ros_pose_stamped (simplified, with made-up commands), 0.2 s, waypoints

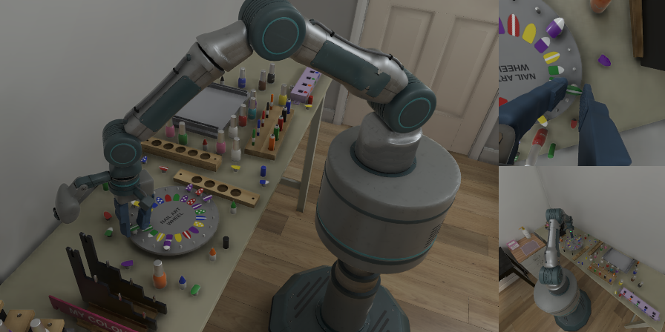R 394 567 858, 2 7 -100, 29 95 8, 25. Base. Camera -248 969 1672, 46 -61 -64, -78 -63 5
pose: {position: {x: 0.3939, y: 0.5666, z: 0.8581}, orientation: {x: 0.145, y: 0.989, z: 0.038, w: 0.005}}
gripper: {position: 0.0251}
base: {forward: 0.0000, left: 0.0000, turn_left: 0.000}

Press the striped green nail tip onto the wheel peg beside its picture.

pose: {position: {x: 0.3937, y: 0.5658, z: 0.8578}, orientation: {x: 0.145, y: 0.989, z: 0.038, w: 0.005}}
gripper: {position: 0.0000}
